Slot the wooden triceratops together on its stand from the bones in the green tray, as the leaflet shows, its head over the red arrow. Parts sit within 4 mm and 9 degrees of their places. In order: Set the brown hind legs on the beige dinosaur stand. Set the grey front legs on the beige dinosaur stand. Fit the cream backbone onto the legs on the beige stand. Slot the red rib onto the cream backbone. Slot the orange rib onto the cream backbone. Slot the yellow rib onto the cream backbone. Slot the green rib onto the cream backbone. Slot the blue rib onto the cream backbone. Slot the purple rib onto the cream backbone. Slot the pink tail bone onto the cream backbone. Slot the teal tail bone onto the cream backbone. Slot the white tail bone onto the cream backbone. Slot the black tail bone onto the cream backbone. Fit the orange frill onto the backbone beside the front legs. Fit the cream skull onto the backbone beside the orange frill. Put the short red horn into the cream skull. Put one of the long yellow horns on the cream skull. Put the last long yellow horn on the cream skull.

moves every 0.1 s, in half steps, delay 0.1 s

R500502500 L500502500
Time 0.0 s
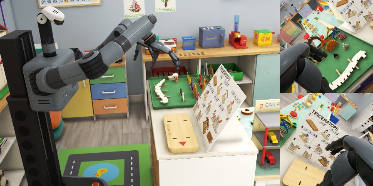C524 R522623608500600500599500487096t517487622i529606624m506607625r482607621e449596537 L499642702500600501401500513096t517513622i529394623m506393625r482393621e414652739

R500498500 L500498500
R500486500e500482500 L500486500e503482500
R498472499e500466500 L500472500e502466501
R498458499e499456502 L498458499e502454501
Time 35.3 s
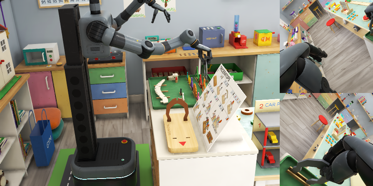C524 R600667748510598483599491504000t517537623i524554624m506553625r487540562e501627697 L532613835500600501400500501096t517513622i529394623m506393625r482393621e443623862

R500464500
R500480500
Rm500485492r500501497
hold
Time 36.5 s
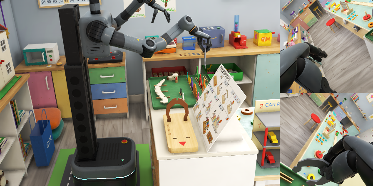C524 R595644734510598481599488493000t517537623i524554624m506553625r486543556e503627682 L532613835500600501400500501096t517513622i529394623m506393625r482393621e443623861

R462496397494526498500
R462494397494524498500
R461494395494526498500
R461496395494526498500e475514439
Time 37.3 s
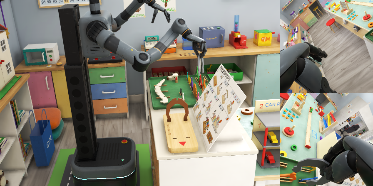C524 R579640690507596473589482458000t517537623i524554624m506553625r486543556e491636656 L532613835500600501400500501096t517513622i529394623m506393625r482393621e443623861

R462496397494526498500
R462496394494526498500
R462494394495526496500e465498449
R462494397495526496500e464494450
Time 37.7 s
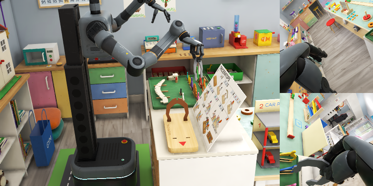C524 R572639670504595469581478445000t517537623i524554624m506553625r486543556e485637648 L532613835500600501400500501096t517513622i529394623m506393625r482393621e443623861

R462494397496524499500e464494456
R464494398496524499500e464494459
R464494398495526496500e463494460
R462492399495526496500
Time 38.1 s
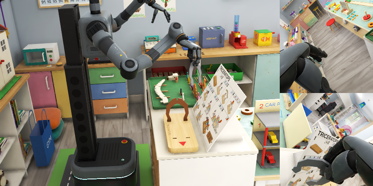C524 R564637647500594466569475432000t517537623i524554624m506552625r486543556e477637638 L532613835500600501400500501096t517513622i529394623m506393625r482393621e443623861

R461492398495524496500
R462492397495524496500
R464494398494526498500
R464494398494526498500e467484471
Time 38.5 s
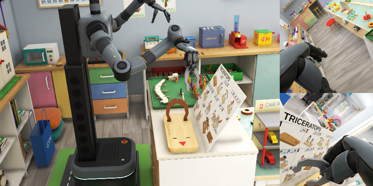C524 R555635622496593463552471420000t517537623i524554624m506552625r486543556e467636629 L532613835500600501400500501096t517513622i529394623m506393625r482393621e443623861

R464494398495526496500e467482471
R464492398495524496500e470482474
R464492398495524496500
R462492397494526495500
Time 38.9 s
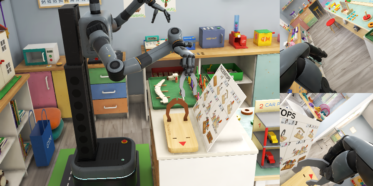C524 R548633600491592462536467413000t517537623i524554624m506552625r486543556e460632624 L532613835500600501400500501096t517513622i529394623m506393625r482393621e443623861

R462494399494524495500
R464502403494522498500
R467514409496522499500e485486487
R475536428497518497500e485494493
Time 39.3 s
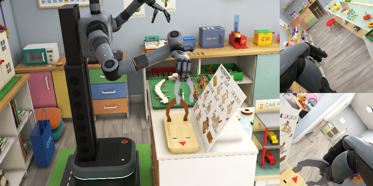C524 R541632580488591461521464409000t517537623i524554624m506552625r486543556e457631621 L532613835500600501400500501096t517513622i529394623m506393625r482393621e443623861

R482556450497512497500e484508500
R491570474498506499500e485518505
R496572489498502499500e489520507
R498570496e491520508
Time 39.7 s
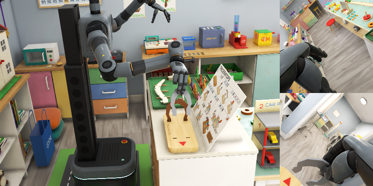C524 R536643569485591461511462408000t517537623i524554624m506552625r486543556e453632621 L532613835500600501400500501096t517513622i529394623m506393625r482393621e443623861

R499572502e492520509
R499570502e495518509
R500570500
R500564500
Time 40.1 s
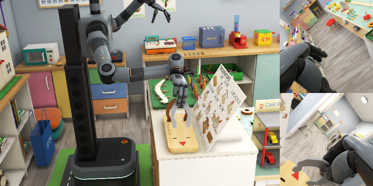C524 R536659568485591460511462408000t517537623i524554624m506552625r486543556e451637624 L532613835500600501400500501096t517513622i529394623m506393625r482393621e443623861

R500552500
R499532502
hold
hold
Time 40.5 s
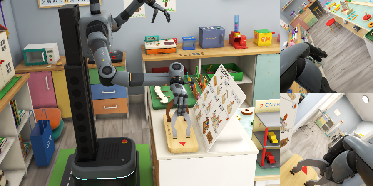C524 R536668568485591460511461408000t517537623i524554624m506552625r486543556e451640625 L532613835500600501400500501096t517513622i529394623m506393625r482393621e443623861

hold
R500506500499500502500
R500510500497498503500
R502510501
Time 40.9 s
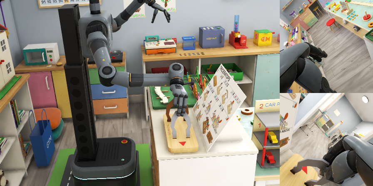C524 R536669568484590459512461409000t517537623i524554624m506552625r486543556e451640625 L532613835500600501400500501096t517513622i529394623m506393625r482393621e443623861

R500508500
R500506503
R500506506503500500500
R500504506506500500500t502527488m500485491
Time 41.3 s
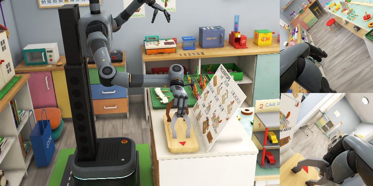C524 R536670569484590460512461409000t517537623i524554624m506552625r486543556e451640625 L532613835500600501400500501096t517513622i529394623m506393625r482393621e443623861

R501500498507500501500
R499498492510500501500
R500498487513500500500
R500498487513500500500
